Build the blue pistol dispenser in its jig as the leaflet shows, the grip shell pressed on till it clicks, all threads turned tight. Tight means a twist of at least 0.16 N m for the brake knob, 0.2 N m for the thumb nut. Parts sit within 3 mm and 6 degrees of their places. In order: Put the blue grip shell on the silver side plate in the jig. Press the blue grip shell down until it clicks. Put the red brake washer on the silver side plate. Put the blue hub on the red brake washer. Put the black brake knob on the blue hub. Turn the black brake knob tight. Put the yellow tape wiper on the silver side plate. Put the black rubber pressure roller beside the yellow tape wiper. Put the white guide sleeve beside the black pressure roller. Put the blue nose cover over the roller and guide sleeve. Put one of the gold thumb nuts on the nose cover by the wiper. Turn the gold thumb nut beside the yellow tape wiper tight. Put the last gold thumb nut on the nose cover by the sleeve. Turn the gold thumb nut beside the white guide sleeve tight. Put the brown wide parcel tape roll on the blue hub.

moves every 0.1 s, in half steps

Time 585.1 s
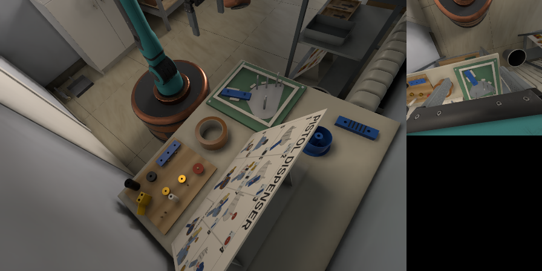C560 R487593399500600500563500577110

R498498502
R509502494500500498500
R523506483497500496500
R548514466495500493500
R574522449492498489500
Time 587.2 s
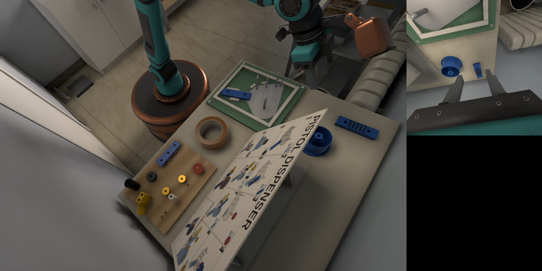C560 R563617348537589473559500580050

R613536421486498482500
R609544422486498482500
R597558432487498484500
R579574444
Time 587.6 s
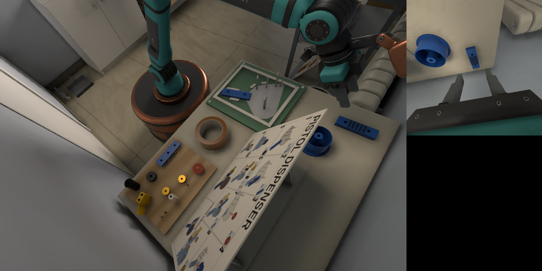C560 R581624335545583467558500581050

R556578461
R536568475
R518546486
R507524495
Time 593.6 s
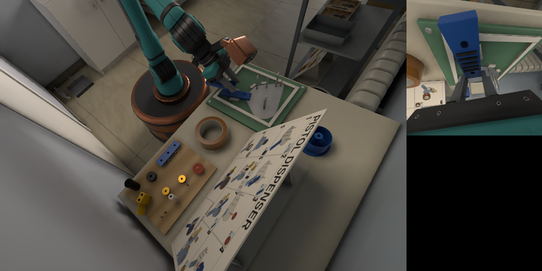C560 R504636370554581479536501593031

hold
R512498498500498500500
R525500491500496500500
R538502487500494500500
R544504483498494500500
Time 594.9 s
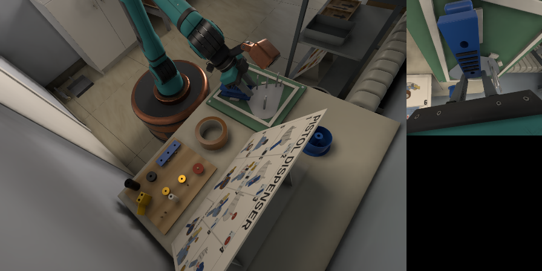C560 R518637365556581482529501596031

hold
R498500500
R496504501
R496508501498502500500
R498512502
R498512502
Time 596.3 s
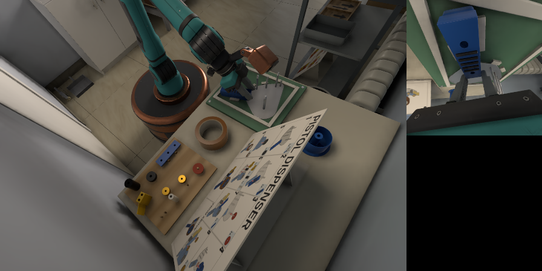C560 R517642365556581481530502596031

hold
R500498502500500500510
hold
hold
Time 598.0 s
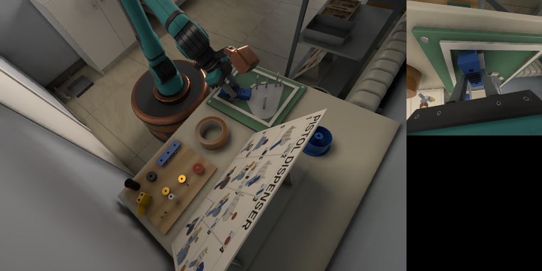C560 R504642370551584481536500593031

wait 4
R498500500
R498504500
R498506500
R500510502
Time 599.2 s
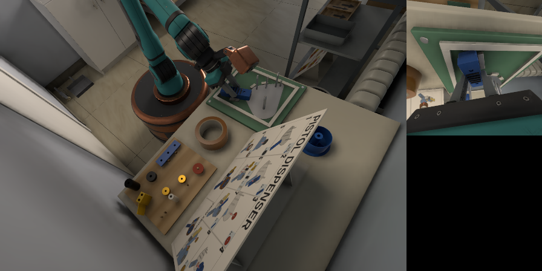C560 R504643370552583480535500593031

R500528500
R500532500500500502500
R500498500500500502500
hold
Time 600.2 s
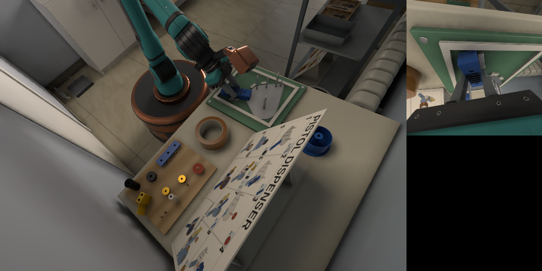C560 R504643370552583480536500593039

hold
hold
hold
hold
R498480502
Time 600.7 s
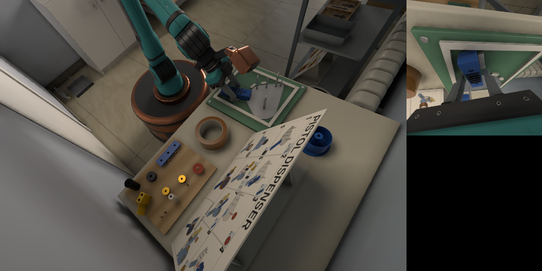C560 R504643370551584480535500593043

R496462501
R492440491500502500500
R485434476500506500500
R472444448500514498500
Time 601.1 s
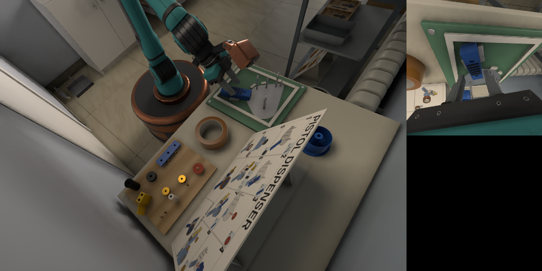C560 R503636368551584480536500593043

R457464423500522498500
R442482399500528500500
R435494386500532500511
R430498379500534500500
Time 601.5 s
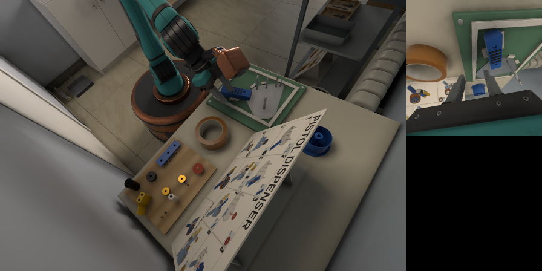C560 R496631354548584474549500587049

R429500377498536500500
R427498376498536500500
R427498376498536500500
R427498376498536500500
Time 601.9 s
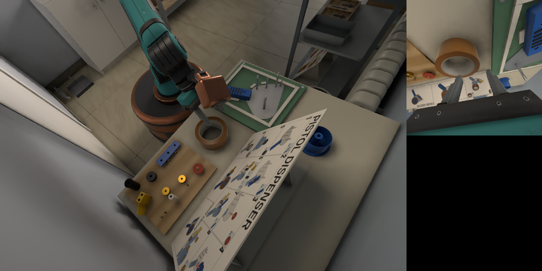C560 R485631334542584465565499576054

R428500378498536502500
R429498377498536502500
R432500381498536500500
R441508395498530500500
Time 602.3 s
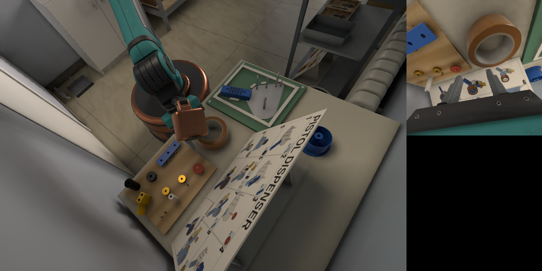C560 R474632314534584458578499562054

R453520415498524500500
R471532444498516500500
R485536466
R495528485
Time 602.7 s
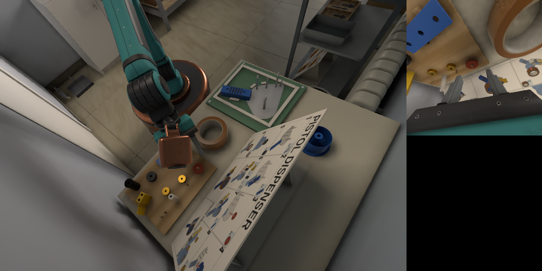C560 R468636302530584454585499553054

hold
hold
hold
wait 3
R503496504
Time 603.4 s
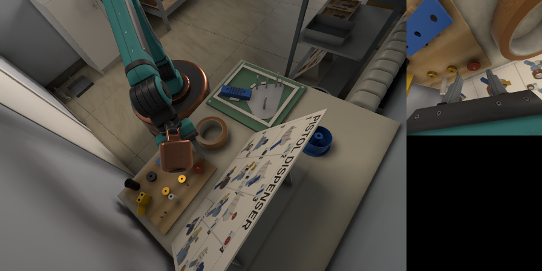C560 R468638301529583453585500553054

hold
hold
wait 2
R504510497
R506522491
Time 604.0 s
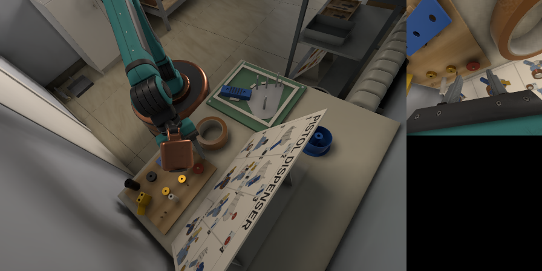C560 R468638301529583453585500553054

R510534488500500502500
R510536486
R508530490
R505520495
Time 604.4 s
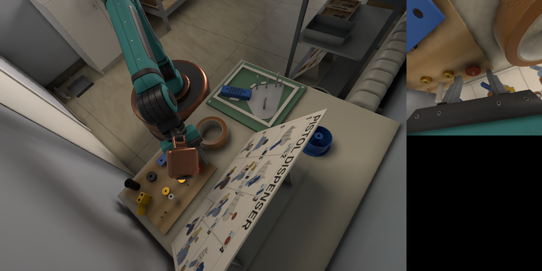C560 R470644299529584454585500553054

R502510498
hold
hold
R500498502500500500460
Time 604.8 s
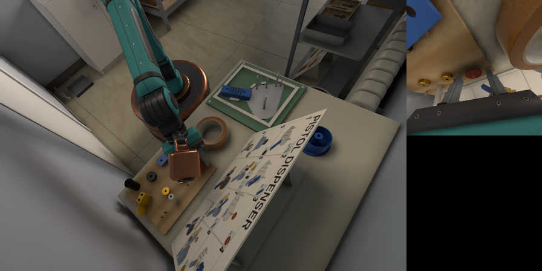C560 R470646298529584454585500553054

R501498504500500500460
R501498504500500500460
R500496502500500500490
R498496502500500500490
R498496502500500500490
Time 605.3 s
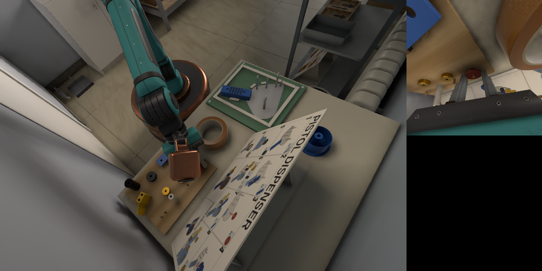C560 R470646298529584454585500553032

hold
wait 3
R500478502
R503458504
R510432510500498500500
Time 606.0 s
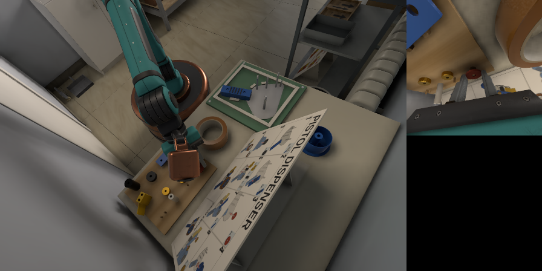C560 R470644298529584454585500553032

R523420522498494500500
R547428544500488500500
R571442564500480498500
R591458582500474498500
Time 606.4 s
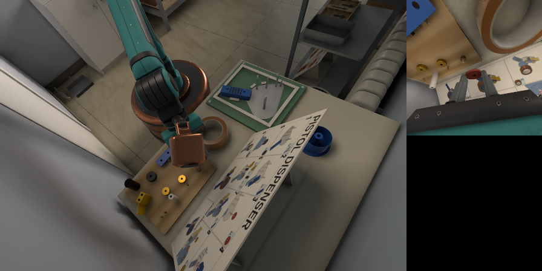C560 R476633304531584455582500557032

R601468592500470500500
R606470598500468500500
R606470598500468500500
R608472597502468498500
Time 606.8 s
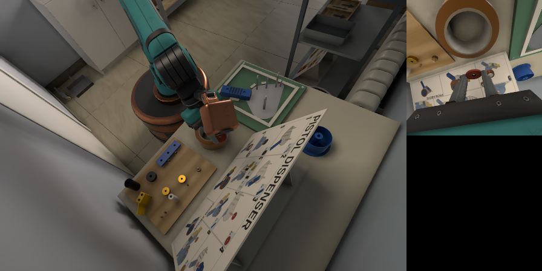C560 R492628318538584461571501570032

R606472598502468498500
R609470599502468498500
R607470600500468500500
R606472598502468500500
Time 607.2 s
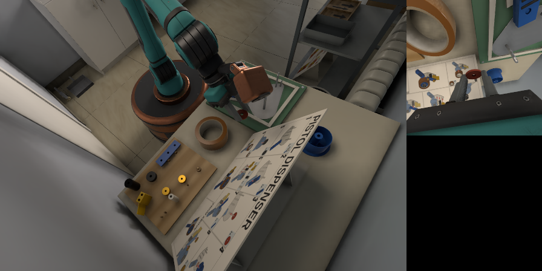C560 R509624334544584468558501582032

R604474594502468500500
R589484583502472498500
R572496568502478498500
R548516546
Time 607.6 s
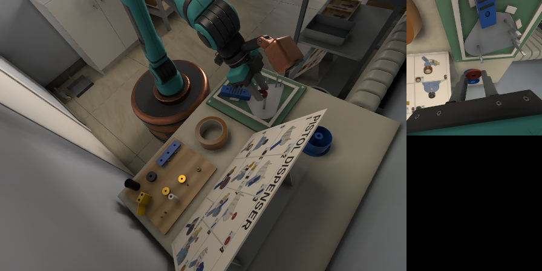C560 R524621348548584476544501590032

R528528527
R512526512500498500500
hold
hold
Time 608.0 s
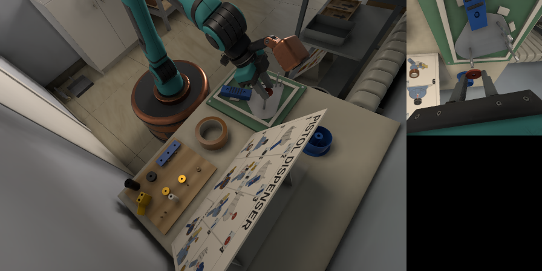C560 R528625351549584477542500591032

R498500502
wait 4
R498496500
hold
hold
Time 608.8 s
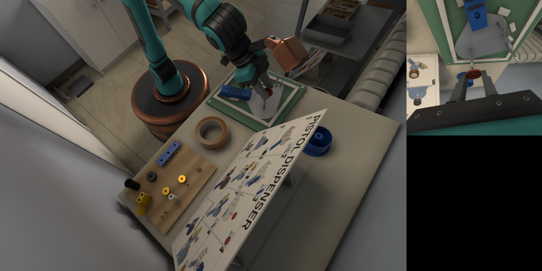C560 R528625351549584477542500591032

R498500502
R496506503
R496510501
R496512501
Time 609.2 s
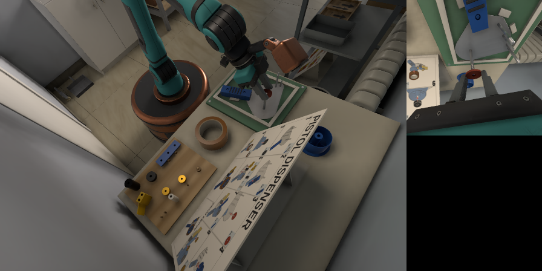C560 R527627351549584477542500591032

R496512501
R498512502
R498512502
R498512502
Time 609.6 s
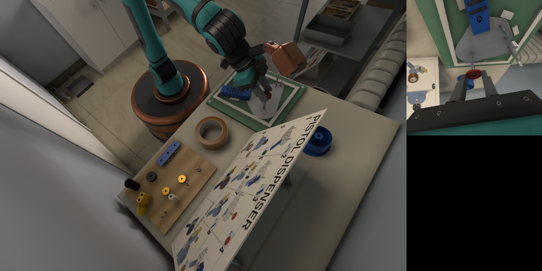C560 R527629351549584477542500591032

R498510502
hold
hold
hold
hold
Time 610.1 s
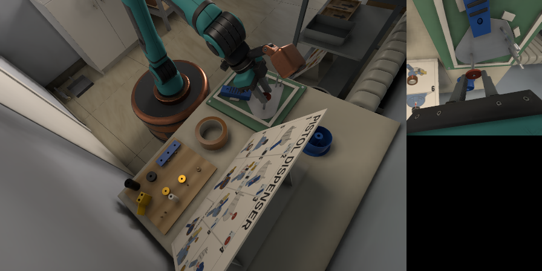C560 R527630351549584477542500591032

R498514500
R498530500
R498548500
R498556502
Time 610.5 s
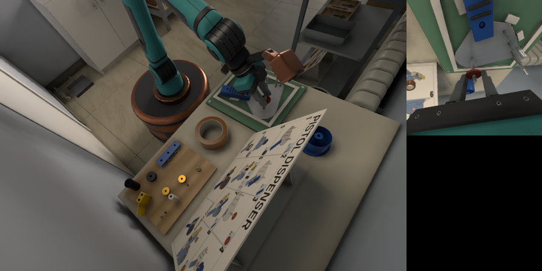C560 R527635351549584477542500591032

R498560502
R498554502
R498544502
R498530500
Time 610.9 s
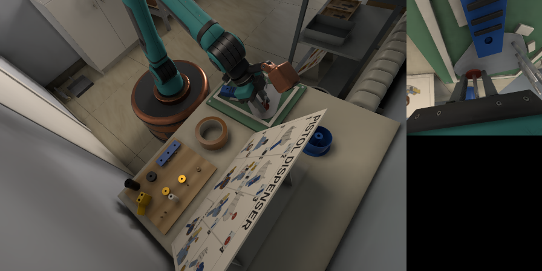C560 R527644351549584477542500591032

hold
hold
R498500502
hold
hold
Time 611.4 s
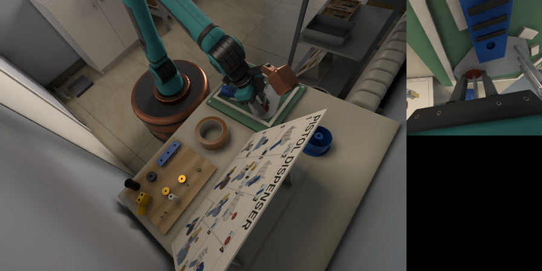C560 R527646351549584477542500591032

R498498502500500500515
hold
hold
R500498500
hold
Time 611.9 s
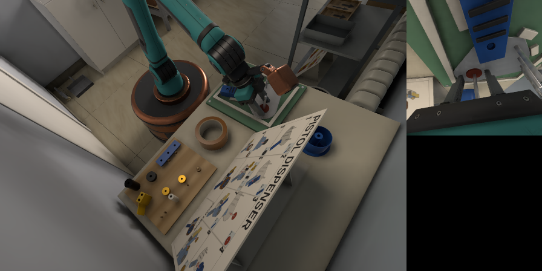C560 R527646351549584477542500591047

hold
hold
R500476502
R502456502
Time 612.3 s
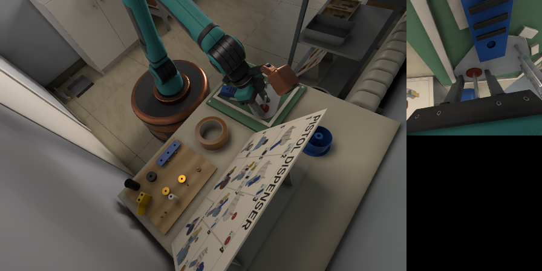C560 R527645351549584477542500591047

R516436499500504498500
R534430496500510498500
R566438483500522498500
R592450470500534500500
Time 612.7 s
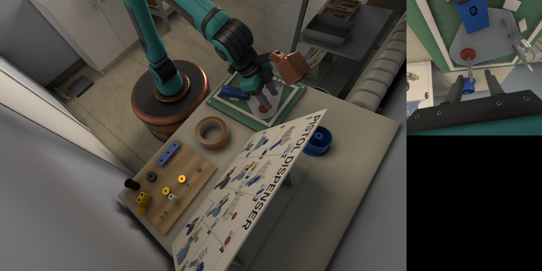C560 R534634349548584474548500588047

R608462447498544500500
R608464426498548498540
R594464405497548496540
R575464392497548496535
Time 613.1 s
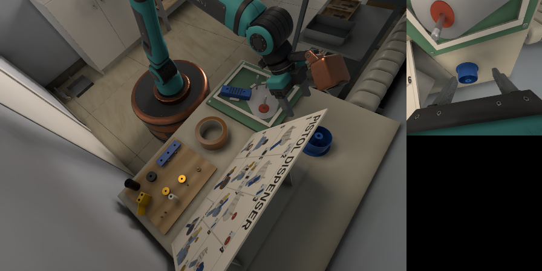C560 R551629337540584462569500572090

R553476394498542498500
R535492408498534498500
R520514435
R510530459498510498500
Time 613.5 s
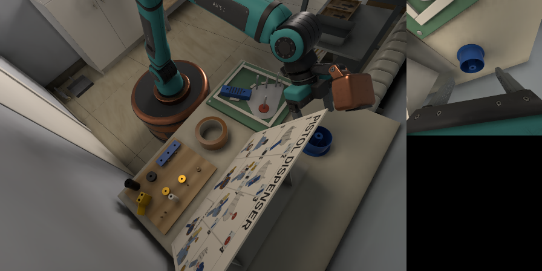C560 R557628323533583456581499559093

R505528483
R501516494498502500500
hold
hold
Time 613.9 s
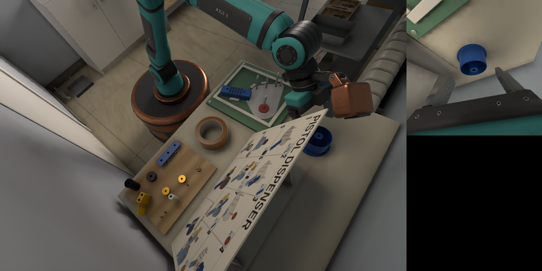C560 R557632322532583454582500558093

hold
R502510498
R505524493
R508542486
R511552482
